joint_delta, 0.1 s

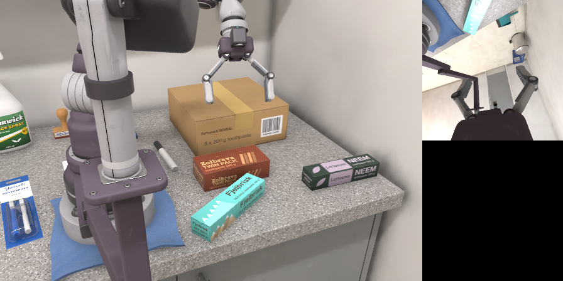R joints -48 28 -53 92 48 72 -126, 223 -94 238, -15 -57 -81, 97 -23 -3, 86. Camera -26 -608 471, 32 82 -47, 93 -37 -1

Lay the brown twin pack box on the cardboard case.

R656471729620378298950500
